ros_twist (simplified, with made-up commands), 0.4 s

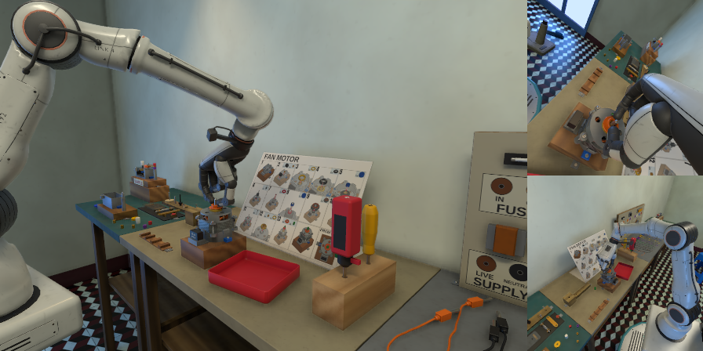R 533 -160 138, 0 1 -100, 21 98 1, 6, tips 24 47 155, 25 85 157, 9 63 91, -14 60 82, -31 59 74. Base. Camera -80 -742 366, 81 56 -17, 57 -82 -1

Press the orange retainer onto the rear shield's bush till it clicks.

twist: {linear: {x: -0.004, y: 0.001, z: -0.033}, angular: {x: 0.00, y: 0.00, z: 0.00}}
gripper: {position: 0.000}
thumb: {thumb_x: 0.000, thumb_y: 0.000, thumb_z: 0.000}
index: {index_x: -0.001, index_y: 0.000, index_z: -0.002}
middle: {middle_x: 0.000, middle_y: 0.000, middle_z: 0.000}
ring: {ring_x: 0.000, ring_y: 0.000, ring_z: 0.000}
little: {little_x: 0.000, little_y: 0.000, little_z: 0.000}
cmd_vel: {linear: {x: 0.000, y: 0.000}, angular: {z: 0.000}}
